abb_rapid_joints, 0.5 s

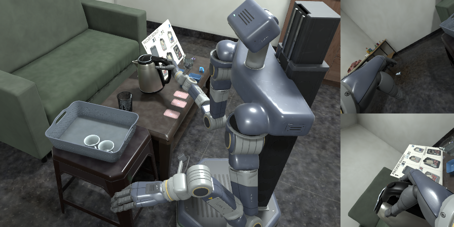R joints 81 5 -12 85 119 -22 -24, 360 -649 627, 97 -21 16, -22 -97 7, 29, tips 17 -13 122, 18 29 93, 6 32 75, -8 27 71, -18 32 96. L joints 92 33 -53 130 50 -81 -4, 420 348 700, 40 0 -91, -91 0 -40, 96, tips 15 12 123, 21 -106 124, 4 -106 125, -13 -107 122, -28 -104 102. Torso joints 236. Base. Camera 336 838 1477, -3 -77 -64, -100 1 3
T_ROB_R: MoveAbsJ [80.8,5.0,-12.2,84.6,119.3,-21.5,-24.4], vmax, fine, tool0;
T_ROB_R: g_MoveTo 28.6;
T_ROB_R: Set_thumb [16.6,-12.7,122.4];
T_ROB_R: Set_index [18.1,29.4,93.0];
T_ROB_R: Set_middle [6.0,32.2,75.0];
T_ROB_R: Set_ring [-8.2,26.7,71.3];
T_ROB_R: Set_little [-17.8,31.5,95.9];
T_ROB_L: MoveAbsJ [92.1,32.7,-53.1,130.1,50.0,-81.4,-3.6], vmax, fine, tool0;
T_ROB_L: g_MoveTo 96.0;
T_ROB_L: Set_thumb [15.0,12.0,123.1];
T_ROB_L: Set_index [21.1,-105.7,124.2];
T_ROB_L: Set_middle [4.0,-106.2,125.3];
T_ROB_L: Set_ring [-12.5,-106.9,121.5];
T_ROB_L: Set_little [-28.1,-104.4,102.2];
Set_torso [236.5];
Set_base [0.0,0.0,0.0];

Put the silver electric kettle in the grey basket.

T_ROB_R: MoveAbsJ [83.3,6.5,-15.5,94.4,91.5,-21.5,7.4], vmax, fine, tool0;
T_ROB_R: g_MoveTo 17.4;
T_ROB_R: Set_thumb [12.3,-0.3,125.8];
T_ROB_R: Set_index [18.1,30.0,93.3];
T_ROB_R: Set_middle [6.3,32.6,73.2];
T_ROB_R: Set_ring [-9.2,28.0,68.8];
T_ROB_R: Set_little [-16.5,31.4,95.6];
T_ROB_L: MoveAbsJ [92.2,32.6,-53.1,130.1,50.0,-81.4,-3.7], vmax, fine, tool0;
Set_base [0.0,-0.2,0.0];
